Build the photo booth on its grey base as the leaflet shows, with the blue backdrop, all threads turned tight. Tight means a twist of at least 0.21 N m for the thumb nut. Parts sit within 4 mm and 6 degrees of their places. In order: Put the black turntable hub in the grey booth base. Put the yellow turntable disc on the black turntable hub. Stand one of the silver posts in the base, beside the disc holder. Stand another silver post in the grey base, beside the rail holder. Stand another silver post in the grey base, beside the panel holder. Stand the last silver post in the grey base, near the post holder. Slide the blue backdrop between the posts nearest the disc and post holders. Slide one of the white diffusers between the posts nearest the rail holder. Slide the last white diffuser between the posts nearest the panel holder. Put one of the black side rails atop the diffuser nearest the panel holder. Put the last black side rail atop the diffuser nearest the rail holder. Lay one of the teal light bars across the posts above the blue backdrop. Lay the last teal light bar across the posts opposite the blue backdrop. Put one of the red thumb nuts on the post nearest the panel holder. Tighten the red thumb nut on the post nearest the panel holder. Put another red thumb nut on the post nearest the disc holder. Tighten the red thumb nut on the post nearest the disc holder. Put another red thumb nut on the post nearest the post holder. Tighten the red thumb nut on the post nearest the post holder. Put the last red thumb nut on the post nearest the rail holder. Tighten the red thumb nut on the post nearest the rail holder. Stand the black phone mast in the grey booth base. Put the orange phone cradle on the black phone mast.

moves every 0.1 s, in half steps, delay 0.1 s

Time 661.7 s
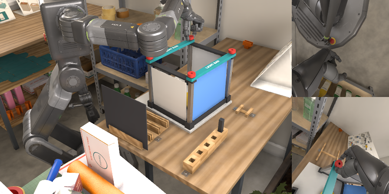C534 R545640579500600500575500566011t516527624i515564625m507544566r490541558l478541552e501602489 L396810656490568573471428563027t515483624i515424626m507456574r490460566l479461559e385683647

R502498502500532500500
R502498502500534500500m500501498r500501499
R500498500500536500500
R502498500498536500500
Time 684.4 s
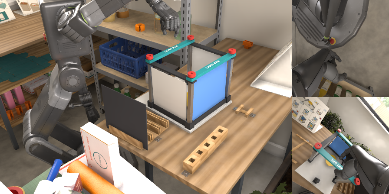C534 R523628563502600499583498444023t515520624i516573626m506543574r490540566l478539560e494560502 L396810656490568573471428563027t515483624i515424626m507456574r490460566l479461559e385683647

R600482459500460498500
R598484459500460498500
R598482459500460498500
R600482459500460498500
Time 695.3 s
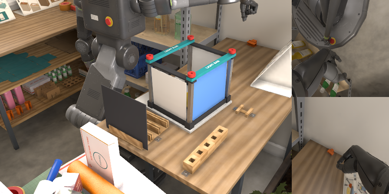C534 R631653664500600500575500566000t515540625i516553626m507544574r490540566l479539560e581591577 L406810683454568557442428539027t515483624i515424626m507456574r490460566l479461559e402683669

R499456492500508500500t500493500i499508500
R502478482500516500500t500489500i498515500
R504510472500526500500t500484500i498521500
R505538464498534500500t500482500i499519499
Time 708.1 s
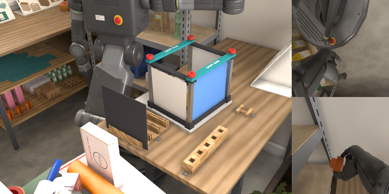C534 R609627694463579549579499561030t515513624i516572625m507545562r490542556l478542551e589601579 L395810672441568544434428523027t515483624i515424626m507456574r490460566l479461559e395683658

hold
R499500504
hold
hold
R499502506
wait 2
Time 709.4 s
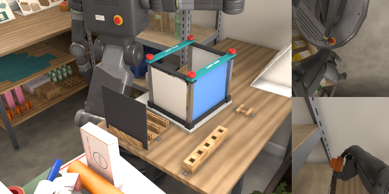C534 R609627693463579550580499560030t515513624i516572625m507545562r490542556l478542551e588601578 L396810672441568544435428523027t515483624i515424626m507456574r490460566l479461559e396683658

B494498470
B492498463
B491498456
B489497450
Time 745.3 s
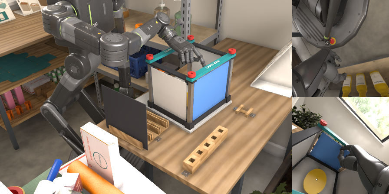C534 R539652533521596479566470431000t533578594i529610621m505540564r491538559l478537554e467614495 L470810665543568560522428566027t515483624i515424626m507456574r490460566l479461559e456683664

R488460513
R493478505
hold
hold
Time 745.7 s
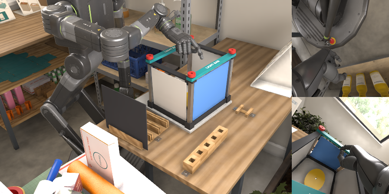C534 R536645535521596479566471431000t533578594i529610621m505540564r491538559l478537554e468610496 L470810665543568560522428566027t515483624i515424626m507456574r490460566l479461559e456683664

hold
R491498489498490500500
R481496479498480500500
R470492466498470500500
R467492459500464500500
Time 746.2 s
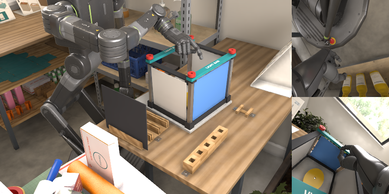C534 R535645534522595479570470435000t533578594i529610621m505540564r491538559l478537554e465609493 L470810665543568560522428566027t515483624i515424626m507456574r490460566l479461559e456683664

R465492457500460498500e413488426
R463492459500458498500
R463492459500458500500
R463492457500458500500
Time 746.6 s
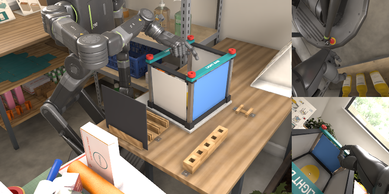C534 R528644526527595485584469456000t533578594i529610621m505540564r491538559l478537554e449607479 L470810665543568560522428566027t515483624i515424626m507456574r490460566l479461559e456683665

R465492457500458500500
R465492457500460498500
R465492457502458500500
R465494457502458500500
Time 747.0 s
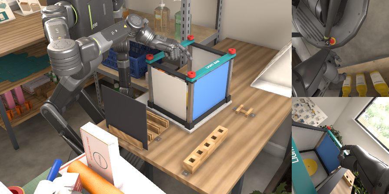C534 R521642518531595493593469481000t533578594i529610621m505540564r491538559l478537554e428606469 L469810665543568560522428566027t515483624i515424626m507456574r490460566l479461559e456683665

R465492457502458498500
R467492459500460498500
R467492457500460498500
R469492458500458500500
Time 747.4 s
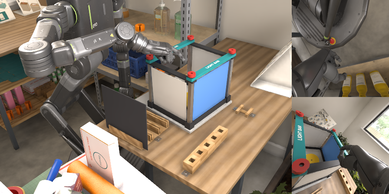C534 R514641510532595502595468508000t533578594i529610621m505540564r491538559l478537554e409604466 L469810665543568560522428566027t515483624i515424626m507456574r490460566l479461559e456683665

R469492458500458500500
R469492458500458500500
R467494459502458500500
R467494459502458500500
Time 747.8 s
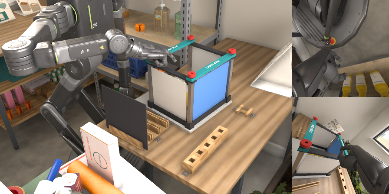C534 R507640502530595511589468533000t533578594i529610621m505540564r491538559l478537554e397603466 L469810665543568560522428566027t515483624i515424626m507456574r490460566l479461559e456683665

R469492462502458498500
R472496464500458498500
R478512469500466498500
R483532478500474500500e506504499
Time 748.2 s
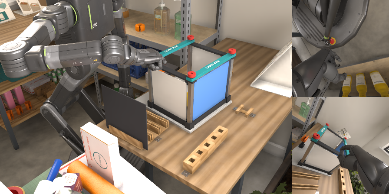C534 R500639494527594520576466556000t533578594i529610621m505540564r491538559l478537554e394604467 L469810665543568560522428566027t515483624i515424626m507456574r490460566l479461559e456683665

R491546489
R498544498500494502500
R502528502
hold
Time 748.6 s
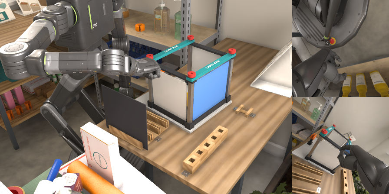C534 R497646491525594523568466564000t533578594i529610621m505540564r491538559l478537554e395606466 L469810665543568560522428566027t515483624i515424626m507456574r490460566l479461559e456683665

hold
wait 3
R506500503
hold
hold
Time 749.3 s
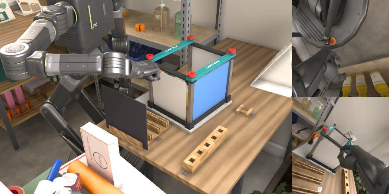C534 R497647491524594523568466565000t533578594i529610621m505540564r491538559l478537554e395606466 L469810665543568560522428566027t515483624i515424626m507456574r490460566l479461559e456683665

R504498503
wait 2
R507512505
R513526510
R516534514
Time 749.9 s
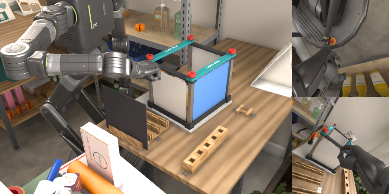C534 R498648492525594523568466565000t533578594i529610621m505540564r491538559l478537554e396606466 L469810665543568560522428566027t515483624i515424626m507456574r490460566l479461559e456683665

R516534514500500500500
R516534514500500498500
R516534514
R516532514
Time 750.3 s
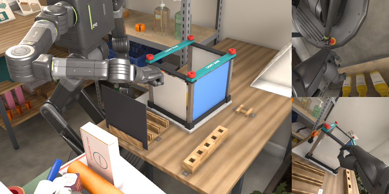C534 R501655494525594523568466565000t533578594i529610621m505540564r491538559l478537554e399609466 L469810665543568560522428566027t515483624i515424626m507456574r490460566l479461559e456683665

R516534514
R514532514
R513528512
R509516507
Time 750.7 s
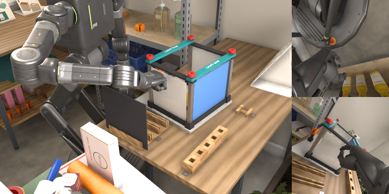C534 R504662497525594523568466565000t533578594i529610621m505540564r491538559l478537554e402611466 L469810665543568560522428566027t515483624i515424626m507456574r490460566l479461559e456683665

R505506505
hold
hold
R504500503
R505500505
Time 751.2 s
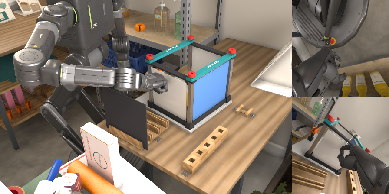C534 R504664498525594523568466565000t533578594i529610621m505540564r491538559l478537554e403612466 L469810665543568560522428566027t515483624i515424626m507456574r490460566l479461559e456683665

R507500507
R507498507
R505498507
R505498505
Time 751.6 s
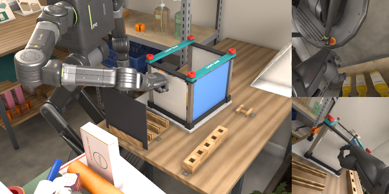C534 R505664499525594523568466565000t533578594i529610621m505540564r491538559l478537554e404612466 L469810665543568560522428566027t515483624i515424626m507456574r490460566l479461559e456683665

R504500503502498500500
R504500503
R504500503
hold
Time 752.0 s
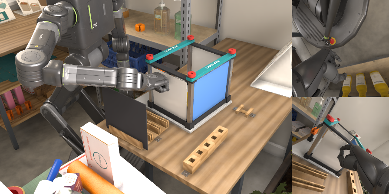C534 R506664499525594524568465565000t533578594i529610621m505540564r491538559l478537554e404613466 L469810665543568560522428566027t515483624i515424626m507456574r490460566l479461559e456683665

R504498503
R504498503
hold
R504500503
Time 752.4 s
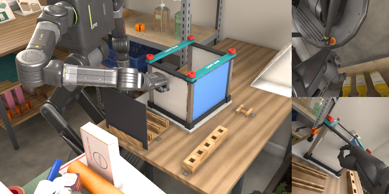C534 R506664499525594524568465565000t533578594i529610621m505540564r491538559l478537554e405613466 L469810665543568560522428566027t515483624i515424626m507456574r490460566l479461559e456683665

Re504490499
R504500503 Le499500496
hold
R502498502
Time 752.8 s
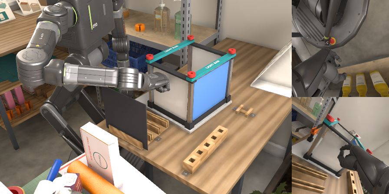C534 R506664500525594524568465565000t533578594i529610621m505540564r491538559l478537554e405612466 L469810665543568560522428566027t515483624i515424626m507456574r490460566l479461559e456683665

hold
hold
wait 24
R491492491498502502500
R481480479
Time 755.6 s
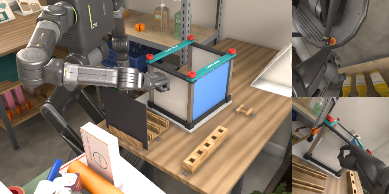C534 R506664500525594524568465565000t533578594i529610621m505540564r491538559l478537554e405611466 L469810665543568560522428566027t515483624i515424626m507456574r490460566l479461559e455683664

R475460475
R477444477
R477434479
R474432480
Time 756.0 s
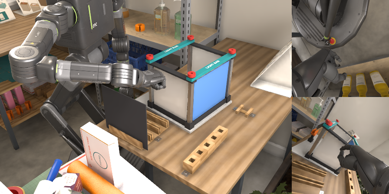C534 R502657495525594523568466565000t533578594i529610621m505540564r491538559l478537554e400609466 L469810665543568560522428566027t515483624i515424626m507456574r490460566l479461559e455683664

R468430486
R462426495
R455424504
R452424512
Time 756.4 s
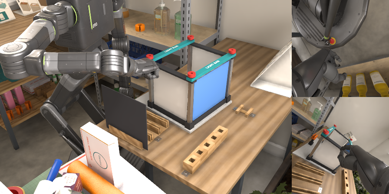C534 R495644492525594523568466565000t533578594i529610621m505540564r491538559l478537554e393605467 L469810665543568560522428566027t515483624i515424626m507456574r490460566l479461559e455683664

R450426514
R454432514
R462444511
R475458509
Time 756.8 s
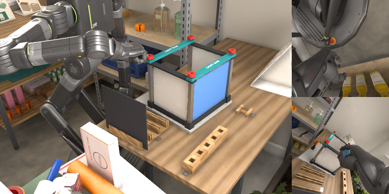C534 R485629494525594523568466565000t533578594i529610621m505540564r491538559l478537554e383602469 L469810665543568560522428566027t515483624i515424626m507456574r490460566l479461559e455683664

R487476504
hold
hold
hold
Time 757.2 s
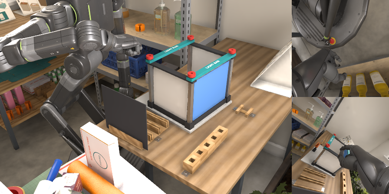C534 R481624495525594523568466565000t533578594i529610621m505540564r491538559l478537554e380602470 L469810665543568560522428566027t515483624i515424626m507456574r490460566l479461559e455683664

hold
hold
hold
hold
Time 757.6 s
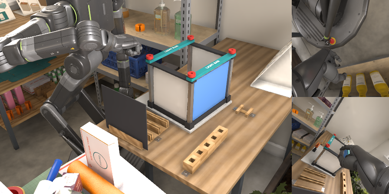C534 R481624495525594523568466565000t533578594i529610621m505540564r491538559l478537554e380602470 L469810665543568560522428566027t515483624i515424626m507456574r490460566l479461559e455683664

hold
hold
hold
hold
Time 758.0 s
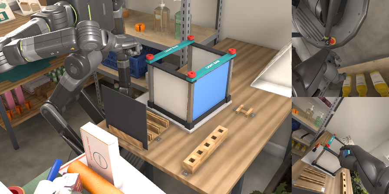C534 R481624495525594523568466565000t533578594i529610621m505540564r491538559l478537554e380602470 L469810665543568560522428566027t515483624i515424626m507456574r490460566l479461559e455683664

done
